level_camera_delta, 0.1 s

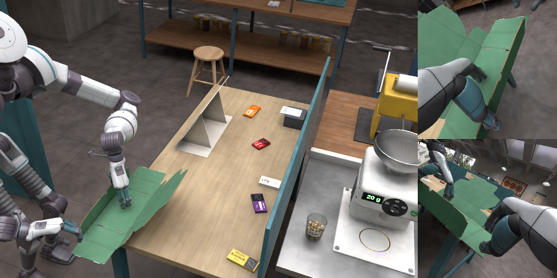R -491 1287 1054, 54 83 14, 83 -55 6, 41, tips 21 27 153, 29 89 155, 6 89 154. L -365 1314 1343, -12 97 22, -49 -25 84, 117, tips 22 8 152, 30 -130 153, 5 -129 155. Base. Camera 2135, 2 60 80, 100 -3 0

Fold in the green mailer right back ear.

R517500496516497511500t500500500i500500500 L501508503504499503501t500499500i500500500m498497501 B500500500
